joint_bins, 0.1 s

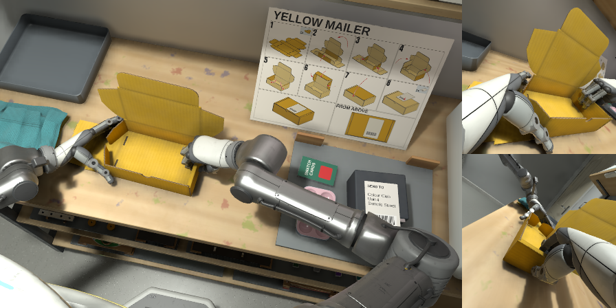R joints 37 48 -68 116 57 -30 -11, 500 -40 34, 9 26 -96, 18 95 27, 6, tips 17 39 134, 24 60 133, 6 62 133, -11 47 60. L joints -1 48 -36 116 59 -19 46, 484 160 31, -2 -87 -50, -100 3 -1, 104, tips 9 8 133, 28 -155 105, 7 -151 123, -19 -157 105. Torso joints 804. Base. Camera 101 -188 969, 43 7 -90, 20 -98 2

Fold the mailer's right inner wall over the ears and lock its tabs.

128 128 128 128 128 128 128 0 128 128 128 128 128 128 128 128 128 128 128 128 128 128 128 128 128 128 128 255 128 135 124 128 128 128 128 126 126 128 128 128 128 128 128 128
